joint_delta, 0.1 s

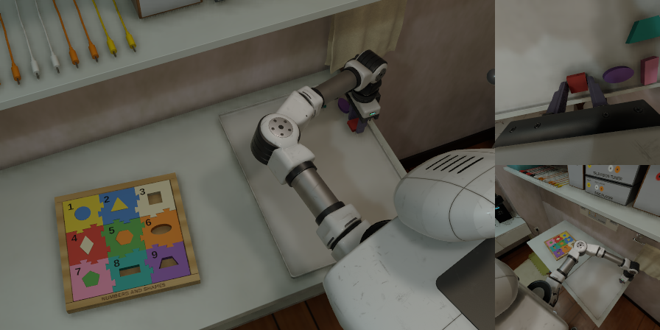R joints -4 98 101 90 83 79 -159, 669 -364 22, 2 0 -100, 96 -28 2, 37. Torso joints 542. Base. Camera -19 538 1426, 44 -34 -83, -60 -80 1

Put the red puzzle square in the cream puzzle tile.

R500500500500500500500499 B500500500
